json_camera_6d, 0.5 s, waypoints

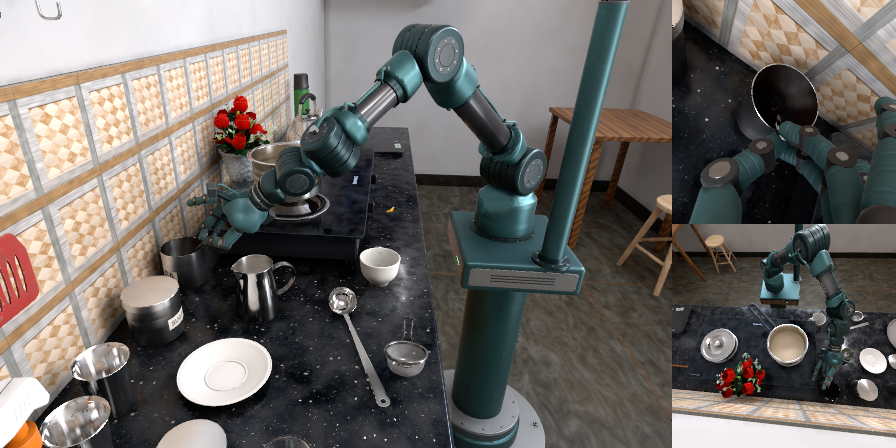R -269 28 945, -77 53 36, -29 -79 53, 0, tips 0 -7 143, 35 83 143, 12 3 146, -12 0 145, -35 78 145. Camera 545, 0 -90 -44
{"arm": {"position": [-0.269, 0.028, 0.945], "rotation": [-0.568, -0.305, -0.764, -0.291, -0.794, 0.533], "gripper": 0.000, "thumb": [0.000, -0.007, 0.143], "index": [0.035, 0.083, 0.143], "middle": [0.012, 0.003, 0.146], "ring": [-0.012, 0.000, 0.145], "little": [-0.035, 0.078, 0.145]}}

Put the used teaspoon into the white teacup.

{"arm": {"position": [-0.275, 0.029, 0.945], "rotation": [-0.563, -0.326, -0.760, -0.281, -0.789, 0.547], "gripper": 0.000, "thumb": [0.000, 0.009, 0.134], "index": [0.035, 0.083, 0.143], "middle": [0.012, -0.012, 0.138], "ring": [-0.012, -0.012, 0.138], "little": [-0.035, 0.078, 0.145]}}
